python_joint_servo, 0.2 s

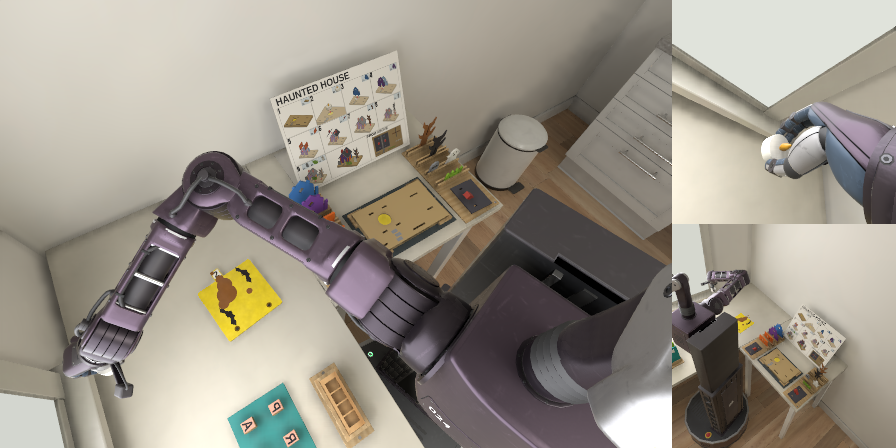R joints -37 94 16 100 50 -53 63, 431 -513 202, -8 -12 -99, 83 -56 0, 32, tips 13 16 105, 20 60 106, 5 60 105, -8 35 47, -18 35 43. Torso joints 741. Base. Camera 250 -135 921, -40 -32 -86, -67 74 3
arm.servo_j([-0.648, 1.648, 0.287, 1.744, 0.874, -0.927, 1.108])
arm.gripper.move(0.032)
arm.move_thumb(0.013, 0.016, 0.105)
arm.move_index(0.020, 0.060, 0.106)
arm.move_middle(0.005, 0.060, 0.105)
arm.move_ring(-0.008, 0.035, 0.047)
arm.move_little(-0.018, 0.035, 0.043)
torso.move(0.741)
base.move(0.000, 0.000, 0.000)

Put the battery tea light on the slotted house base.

arm.servo_j([-0.645, 1.645, 0.288, 1.745, 0.873, -0.930, 1.104])
arm.gripper.move(0.017)
arm.move_thumb(0.015, 0.027, 0.103)
arm.move_index(0.019, 0.053, 0.104)
arm.move_middle(0.005, 0.055, 0.103)
base.move(-0.005, 0.000, -0.040)
